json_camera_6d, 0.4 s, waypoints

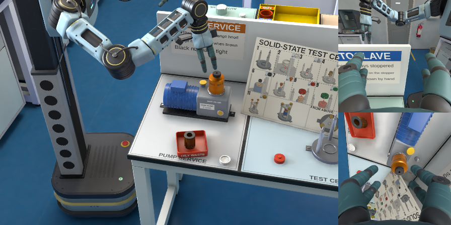R 136 -183 1670, 24 73 64, -13 -63 77, 61, tips 19 -39 131, 19 38 131, -19 39 131, -19 -38 131. L 28 -457 1937, -24 73 -64, -97 -13 22, 112, tips 19 66 131, 19 -66 131, -19 -66 131, -19 66 131. Base. Camera 2050, -5 -74 -67
{"right": {"position": [0.136, -0.183, 1.670], "rotation": [-0.962, 0.266, 0.057, -0.128, -0.629, 0.767], "gripper": 0.061, "thumb": [0.019, -0.039, 0.131], "index": [0.019, 0.038, 0.131], "middle": [-0.019, 0.039, 0.131], "ring": [-0.019, -0.038, 0.131]}, "left": {"position": [0.028, -0.457, 1.937], "rotation": [-0.077, -0.670, -0.738, -0.968, -0.127, 0.217], "gripper": 0.112, "thumb": [0.019, 0.066, 0.131], "index": [0.019, -0.066, 0.131], "middle": [-0.019, -0.066, 0.131], "ring": [-0.019, 0.066, 0.131]}, "base": [0.000, 0.000, 0.000]}

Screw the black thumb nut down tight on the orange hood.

{"right": {"position": [0.090, -0.198, 1.633], "rotation": [-0.886, 0.422, 0.191, -0.117, -0.603, 0.789], "gripper": 0.062, "thumb": [0.019, -0.039, 0.131], "index": [0.019, 0.039, 0.131], "middle": [-0.019, 0.039, 0.131], "ring": [-0.019, -0.039, 0.131]}, "left": {"position": [0.028, -0.457, 1.938], "rotation": [-0.078, -0.669, -0.739, -0.968, -0.126, 0.216], "gripper": 0.112, "thumb": [0.019, 0.066, 0.131], "index": [0.019, -0.066, 0.131], "middle": [-0.019, -0.066, 0.131], "ring": [-0.019, 0.066, 0.131]}, "base": [0.000, 0.000, 0.000]}
